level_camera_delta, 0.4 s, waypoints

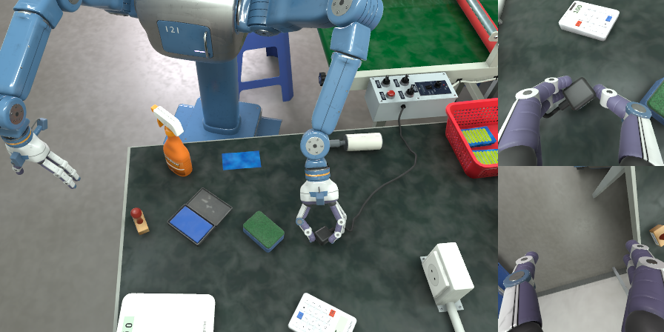R -510 883 597, 0 100 0, 98 0 -21, 126, tips 0 -75 146, 12 74 147, -12 74 147. L 182 976 474, 11 72 -69, -98 20 5, 37, tips 0 27 144, 12 -22 146, -12 -32 146. Camera 1776, 0 82 58, 100 0 0

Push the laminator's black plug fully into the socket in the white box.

R500500500500500500500 L528483484510506475484t500475491i500520493m500522495
